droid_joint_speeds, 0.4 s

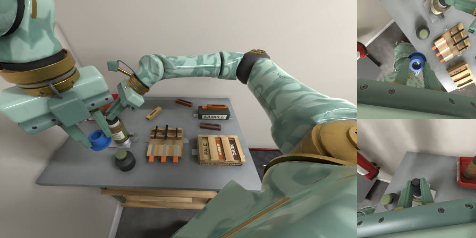R joints 96 45 -88 102 -77 47 -49, 541 -53 146, 15 80 -58, 98 -19 -1, 17. L joints 122 12 -84 104 152 -116 135, 381 -9 238, 0 0 -100, 5 -100 0, 29. Torso joints 266. Base. Head -37 47. Camera 160 -48 451, 55 -41 -73, -60 -80 0

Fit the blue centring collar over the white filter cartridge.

[-0.11, -0.01, -0.02, -0.03, -0.02, -0.08, -0.05, 1.00, 0.00, 0.00, 0.00, 0.00, 0.00, 0.00, 0.00, 1.00, 0.000, 0.000, 0.000, 0.000, 0.00, 0.00]
